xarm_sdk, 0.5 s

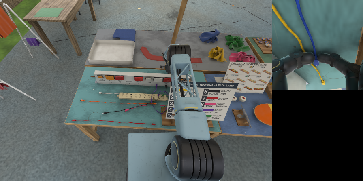R 876 -200 855, -9 -33 -94, 91 -40 5, 5, tips 0 -19 157, 30 112 168, 0 10 160, -30 115 165. Base. Head -2 57. Camera 9 202 1910, 55 -2 -83, -3 -100 0
arm.set_servo_cartesian([876.4, -199.5, 855.2, 176.8, 19.8, 65.2])
arm.set_gripper_position(27)
arm.move_thumb(0.0, -18.5, 156.9)
arm.move_index(30.3, 111.7, 167.7)
arm.move_middle(0.0, 9.6, 160.3)
arm.move_ring(-30.3, 115.0, 164.6)
base.move(0.0, 0.0, 0.0)
head.move(-1.6, 56.6)

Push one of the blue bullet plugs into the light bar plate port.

arm.set_servo_cartesian([876.5, -200.5, 866.9, 176.8, 19.8, 65.2])
arm.set_gripper_position(2)
arm.move_thumb(0.0, -8.8, 153.2)
arm.move_index(30.3, 106.1, 170.5)
arm.move_middle(0.0, -6.1, 150.6)
arm.move_ring(-30.3, 99.9, 174.3)
head.move(-1.7, 56.6)
